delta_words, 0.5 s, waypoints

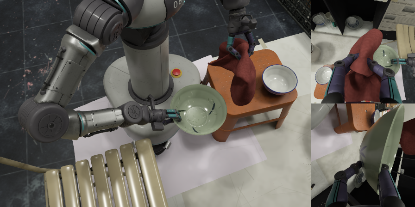R 26 792 368, 77 61 20, 59 -80 15, 0, tips 0 -6 95, 8 2 95, -8 3 95. L 188 595 445, 18 75 -64, -96 0 -28, 6, tips 0 8 93, 8 -7 96, -8 -11 95. Camera 1278, -4 88 47, 100 5 0

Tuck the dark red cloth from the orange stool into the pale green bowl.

R right 1 up 1 tipaway 0 open 1t500528476i500480486m500478483 L left 83 up 7 near 67 tipnear 1 cw 9 close 6t500476481i500522486m500524487
